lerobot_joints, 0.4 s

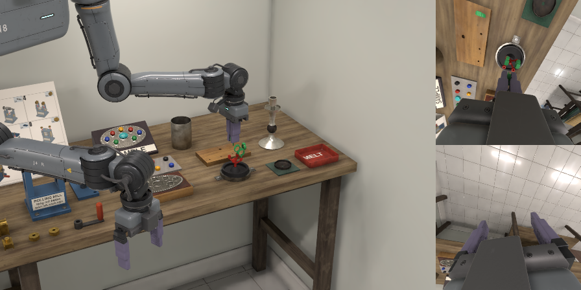R joints 17 -6 -18 77 -1 -95 20, 506 -82 166, 0 0 -100, 0 -100 0, 94. L joints 1 3 44 91 27 -93 1, 297 556 134, 0 0 -100, 95 -33 0, 8. Torso joints 668. Base. Camera 1329 -864 1009, -54 70 -46, 79 61 -1
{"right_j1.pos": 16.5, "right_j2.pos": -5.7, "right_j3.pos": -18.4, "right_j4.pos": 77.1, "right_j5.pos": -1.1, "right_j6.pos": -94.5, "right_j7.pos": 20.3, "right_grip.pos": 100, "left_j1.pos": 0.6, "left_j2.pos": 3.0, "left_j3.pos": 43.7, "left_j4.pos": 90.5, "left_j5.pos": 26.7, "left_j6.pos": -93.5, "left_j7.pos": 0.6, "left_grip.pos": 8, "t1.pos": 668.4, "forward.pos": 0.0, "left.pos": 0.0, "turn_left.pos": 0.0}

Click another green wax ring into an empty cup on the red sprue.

{"right_j1.pos": 16.5, "right_j2.pos": -5.7, "right_j3.pos": -18.4, "right_j4.pos": 77.1, "right_j5.pos": -1.1, "right_j6.pos": -94.5, "right_j7.pos": 20.3, "right_grip.pos": 100, "left_j1.pos": 1.9, "left_j2.pos": 1.0, "left_j3.pos": 43.9, "left_j4.pos": 86.8, "left_j5.pos": 22.9, "left_j6.pos": -89.0, "left_j7.pos": -3.8, "left_grip.pos": 0, "t1.pos": 668.4, "forward.pos": 0.0, "left.pos": 0.0, "turn_left.pos": 0.0}
